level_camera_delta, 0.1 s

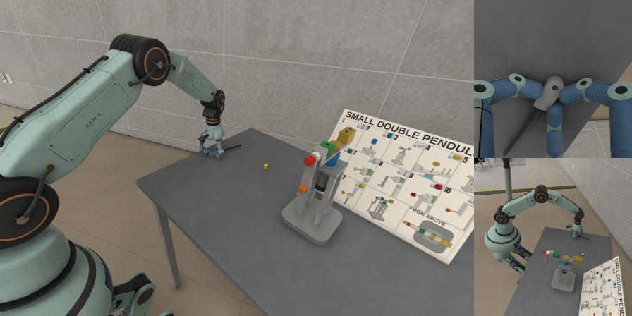R -83 529 819, 0 100 0, -58 0 82, 18, tips 0 -20 131, 12 9 129, -12 10 129. Base. Camera 529, 2 56 83, 100 -4 0

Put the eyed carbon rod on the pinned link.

R499474494499504503484t500508497i498494499m503495499 B500500500
